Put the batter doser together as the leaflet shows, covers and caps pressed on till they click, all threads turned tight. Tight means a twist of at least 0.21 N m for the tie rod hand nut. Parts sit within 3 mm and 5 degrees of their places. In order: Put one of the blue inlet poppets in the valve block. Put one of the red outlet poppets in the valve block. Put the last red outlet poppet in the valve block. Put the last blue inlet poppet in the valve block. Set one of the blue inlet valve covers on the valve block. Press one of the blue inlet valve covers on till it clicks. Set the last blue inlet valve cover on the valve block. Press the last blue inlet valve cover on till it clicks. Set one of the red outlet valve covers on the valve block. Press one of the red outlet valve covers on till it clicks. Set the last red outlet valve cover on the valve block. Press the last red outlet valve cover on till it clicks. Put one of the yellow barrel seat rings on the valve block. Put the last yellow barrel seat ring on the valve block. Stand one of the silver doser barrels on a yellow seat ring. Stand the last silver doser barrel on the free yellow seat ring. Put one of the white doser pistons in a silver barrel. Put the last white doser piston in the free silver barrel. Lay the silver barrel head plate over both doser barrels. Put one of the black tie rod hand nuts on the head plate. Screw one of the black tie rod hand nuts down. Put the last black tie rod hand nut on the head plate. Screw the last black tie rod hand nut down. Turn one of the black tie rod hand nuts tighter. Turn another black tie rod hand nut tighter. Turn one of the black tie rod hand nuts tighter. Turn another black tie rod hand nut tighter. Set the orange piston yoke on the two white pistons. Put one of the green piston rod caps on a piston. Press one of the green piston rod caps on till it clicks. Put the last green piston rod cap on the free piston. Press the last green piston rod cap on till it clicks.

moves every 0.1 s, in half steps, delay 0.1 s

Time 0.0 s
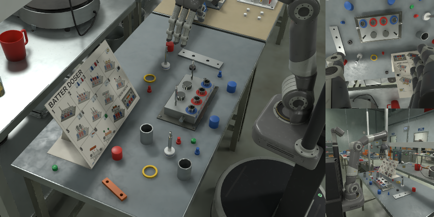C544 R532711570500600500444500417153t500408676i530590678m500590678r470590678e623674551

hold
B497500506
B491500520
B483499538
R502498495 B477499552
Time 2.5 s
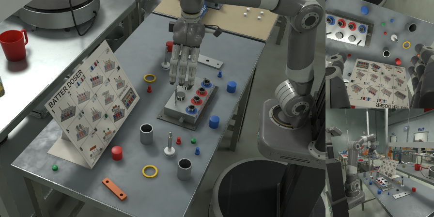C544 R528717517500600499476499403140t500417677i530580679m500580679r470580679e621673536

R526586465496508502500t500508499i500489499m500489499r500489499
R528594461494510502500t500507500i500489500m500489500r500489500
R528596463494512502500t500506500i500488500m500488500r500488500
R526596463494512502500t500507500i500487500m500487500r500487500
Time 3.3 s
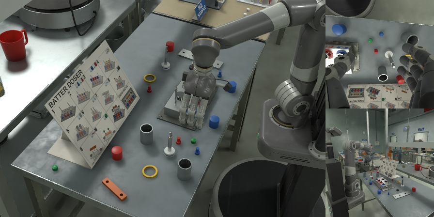C544 R539761501497600493460492409096t500434676i530553678m500553678r470553678e633672538

R515596479496510504500t500510500i500488500m500488500r500488500
R511586485496508502500t500511500i500488500m500488500r500488500
R506566492t500511500i500488500m500488500r500488500
R502544498498502500500t500511500i500488500m500488500r500488500
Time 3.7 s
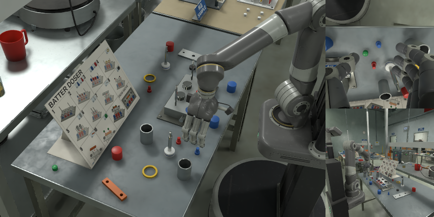C544 R542781498496599491454490412068t500446676i530537678m500537678r470537678e630672536

R500522500t500512500i500488500m500488500r500488500
Rt500512500i500488500m500488500r500488500
Rt500512500i500495500m500495500r500495500
Rt500512500i500495500m500495500r500495500
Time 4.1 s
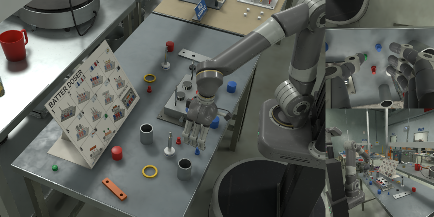C544 R542782498495599490454489412046t500457676i530526678m500526678r470526678e628672536

Rt500512500
Rt500512500
Rt500501500
Rt500507498i500495499m500495499r500495499
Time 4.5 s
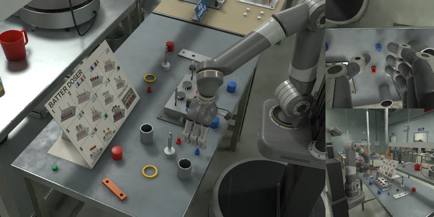C544 R542782498495599490454489412032t500469676i530524678m500524678r470524678e628672536

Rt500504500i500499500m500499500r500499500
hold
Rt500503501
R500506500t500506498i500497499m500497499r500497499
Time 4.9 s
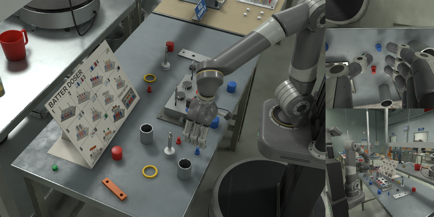C544 R542782498495599490454489412027t500473676i530522678m500522678r470522678e628672536

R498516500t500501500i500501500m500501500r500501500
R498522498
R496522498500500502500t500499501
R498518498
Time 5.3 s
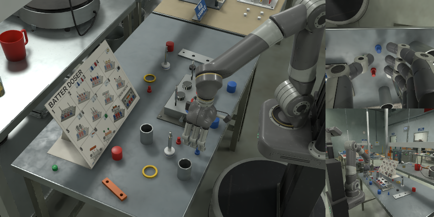C544 R541787497495599490454489412025t500474675i530523678m500523678r470523678e626672536

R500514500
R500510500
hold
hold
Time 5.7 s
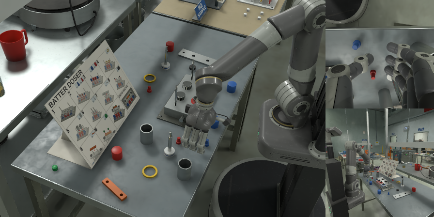C544 R541789497495599490454489412026t500474676i530523678m500523678r470523678e625672535

hold
hold
R504486506500492500500
R511474512500482500500
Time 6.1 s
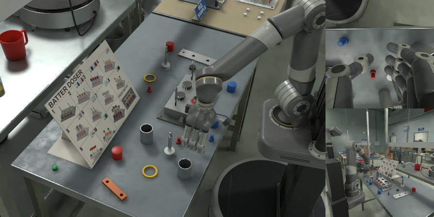C544 R541788498495599490456489411026t500474676i530523678m500523678r470523678e626672536

R521474523500468500500
R531482533500458500500
R536494536500454498500
R536504536500454498500
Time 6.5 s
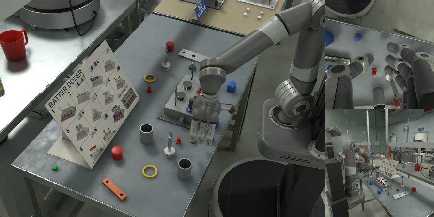C544 R549784505499599489489489401026t500474676i530523678m500523678r470523678e634672538

R525516527500464500500
R515524515500476500500
R506516506
R502506502502498500500
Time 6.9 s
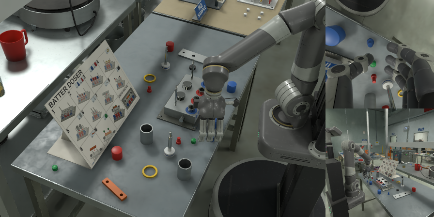C544 R551788508500599488504488401026t500474676i530523678m500523678r470523678e635672539

R500500500
hold
hold
hold
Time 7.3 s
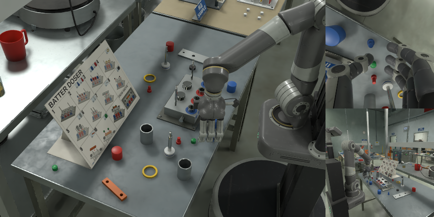C544 R551788508500599489504489401026t500474676i530523678m500523678r470523678e635672539

R504486504500492500500
R508474510500484500500
R517480519500476500500
R525496527500470498500
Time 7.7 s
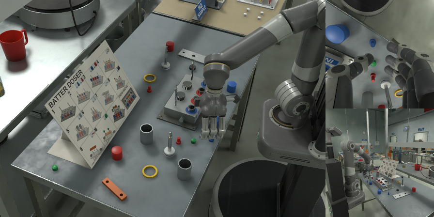C544 R554784511502599489518489402026t500474676i530523678m500523678r470523678e639672540

R521512523500474498500
R511522514500482500500
R504518504
hold
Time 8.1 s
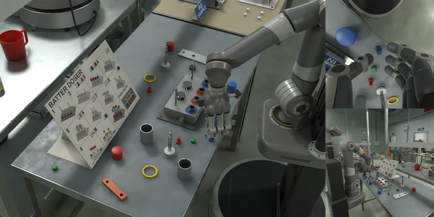C544 R557787514503599489529489405026t500474676i530523678m500523678r470523678e640672540

hold
R500500500
R500504500
R500518500
R500532500500498498500
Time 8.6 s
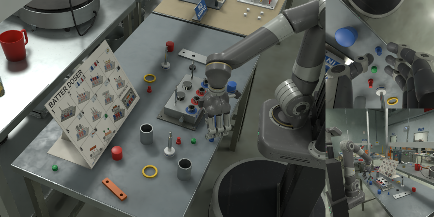C544 R557789514503599489529489405026t500474676i530523678m500523678r470523678e638672540

R498532500
R498524500
R502512500
hold
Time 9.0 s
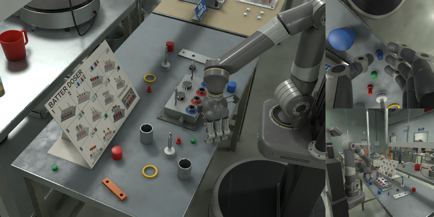C544 R557794514504599489530489405026t500474676i530523678m500523678r470523678e634672539

hold
Rt500504500i500496500m500497500r500497500
Rt500507500i500494500m500494500r500494500
Rt500503499i500499500m500499500r500499500
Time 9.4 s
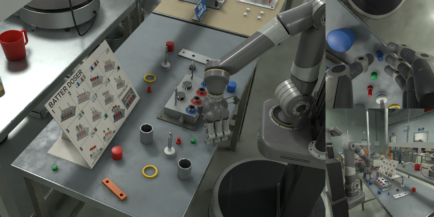C544 R557794514504599489530489405021t500477676i530521678m500521678r470521678e635672539

Rt500502500i500498500m500498500r500498500
Rt500504500i500496500m500496500r500496500
hold
Ri500495500
Rt500501500i500499500m500499500r500500501
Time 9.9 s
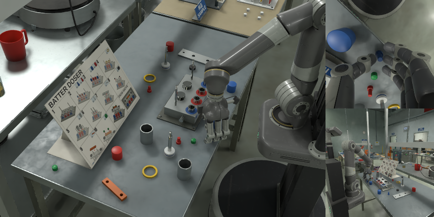C544 R557794514504599489530489405012t500482676i530516678m500516678r470516678e635672539

Rt500503499i500499500m500498500r500499500
Rt500506498i500498499m500497499r500497499
Rt500507498i500497499m500496499
Rt500506498r500497499
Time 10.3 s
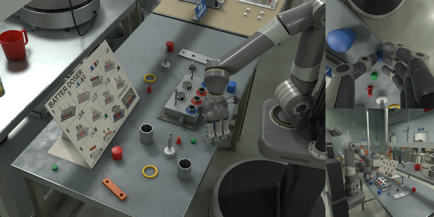C544 R557794514504599489530489405009t500485675i530513677m500516678r470514677e635672539

Ri500497499m500495498r500497499
Rm500494498
hold
R500498502
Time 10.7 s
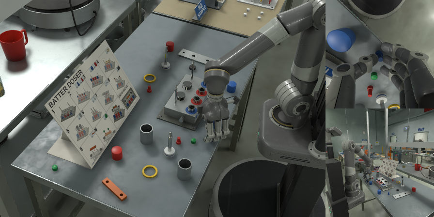C544 R557794514504599489530489405008t500485675i530511676m500516678r470512677e635672539

R498486504
R494470508
R485458523498502500500
R474450541
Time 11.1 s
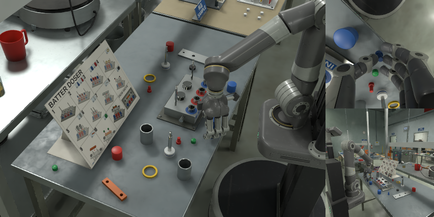C544 R555788516504599489529488405008t500485675i530511676m500516678r470512677e637672540

R465448558498504500500
R459448566498504498500
R455450572498504498500
R455456572496504498500
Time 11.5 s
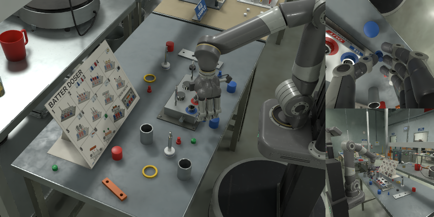C544 R546777530504599486526486405008t500485675i530511676m500516678r470512677e635672540

R459470568498504500500
R463488560
R476506539500502500500m500493498
R489520519
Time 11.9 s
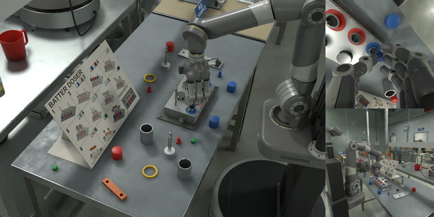C544 R538774543504599485524484404008t500485675i530511676m500516678r470512677e628672541

R496516506500500500500
R498506502
hold
hold
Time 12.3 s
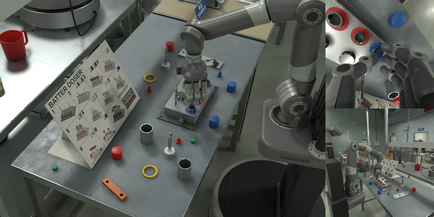C544 R538776544504599485524484404008t500485675i530511676m500516678r470512677e626672541

R500502500
R500504500500500498500
R500508500
R500510500
R500512500
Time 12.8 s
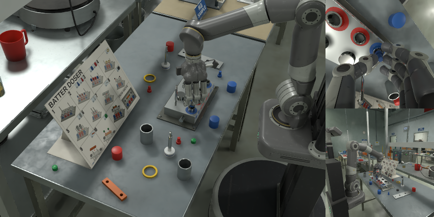C544 R538777544505599485524484404008t500485675i530511676m500516678r470512677e625672541

R500512500
R500514500
R500514500
R500510500
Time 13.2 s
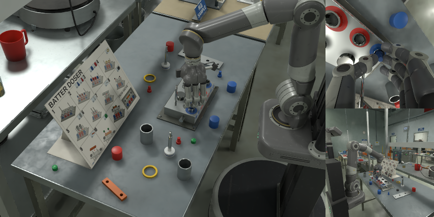C544 R538780544505599485524484404008t500485675i530511676m500516678r470512677e624672541

R502508500
hold
hold
Rt500503499m500495498
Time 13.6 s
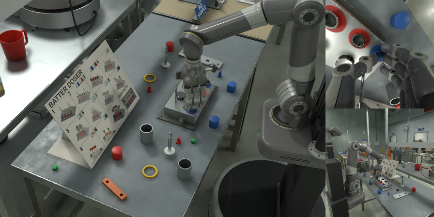C544 R538781544505599485524484404008t500485675i530511676m500516678r470512677e624672541

Rt500501500m500498499
Rt500499500i500501500m500501500r500501500
Rt500498500i500503500m500502500r500503500
Rt500496500i500504500m500503500r500504500
Rt500495500i500505500m500504500r500505500
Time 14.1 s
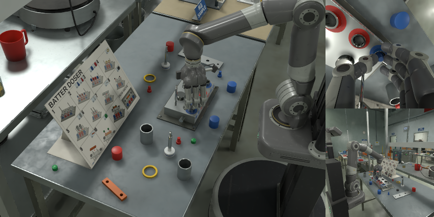C544 R538781544505599485524484404012t500484675i530513676m500519678r470514677e624672541

Rt500492501i500506501r500506501
Rt500492501i500506501r500506501
Rt500495501i500505501
Rt500498501r500503501
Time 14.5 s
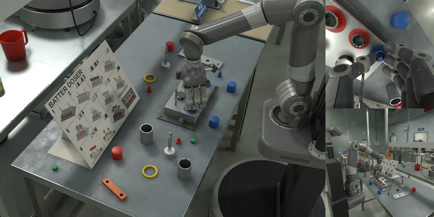C544 R538781544505599485524484404022t500477675i530519677m500522679r470519677e624672541

R500498500t500498501i500504501m500502500r500504501
R500484500t500498500
R498466500500498500500
R496444492500488500500
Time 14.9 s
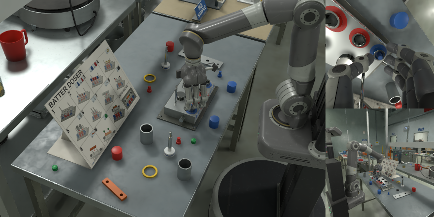C544 R538776544505599485526484405026t500474676i530523678m500524679r470523678e625672541

R491432478500476500500
R480444451502464500500
R469466427502454502500
R462496412502446502500
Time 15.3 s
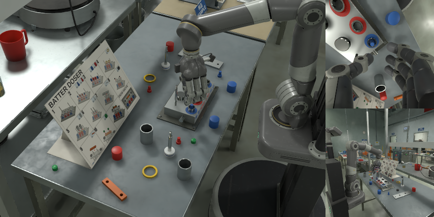C544 R534766534507599487549485414027t500474676i530523678m500524679r470523678e624672540

R462520410502442502500
R464542414502440502500
R468556421502444504500
R477566441500452504500
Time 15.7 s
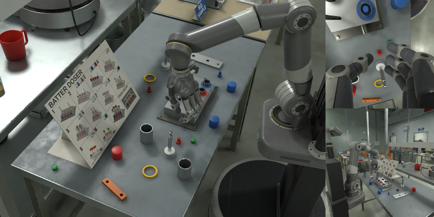C544 R526774515511599494582488444027t500474676i530523678m500524679r470523678e611675535

R486570463498462504500
R493558482498476502500
R498540494500486502500
R500522500
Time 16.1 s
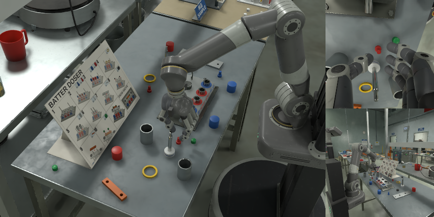C544 R524786509511599496592489463027t500474676i530523678m500524679r470523678e604677533

hold
hold
hold
R500516500e498502492
